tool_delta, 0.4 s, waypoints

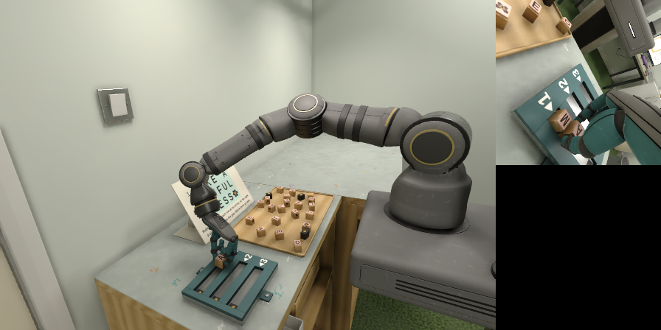R -96 413 529, -24 96 -14, 86 15 -48, 10, tips 14 25 104, 13 56 105, 6 38 52. Base. Camera 452, -2 31 95, 100 7 0

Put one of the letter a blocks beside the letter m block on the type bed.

R502501502496501501490t501510498i501491497m500500500 B500500500
